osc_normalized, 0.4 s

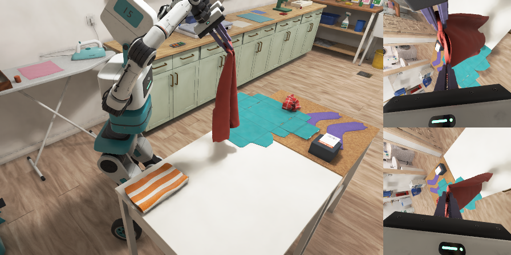R 532 -61 696, 65 9 -75, -75 -9 -66, 9. L 532 67 696, 66 -9 -74, -75 1 -66, 4. Base. Camera 464 -1227 1099, -6 81 -59, 100 9 3

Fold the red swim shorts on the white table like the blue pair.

[0.000, 0.003, 0.001, 0.000, 0.000, 0.000, 0.92, -0.005, 0.003, -0.002, -0.001, 0.001, 0.009, 1.00, 0.000, 0.000, 0.392]
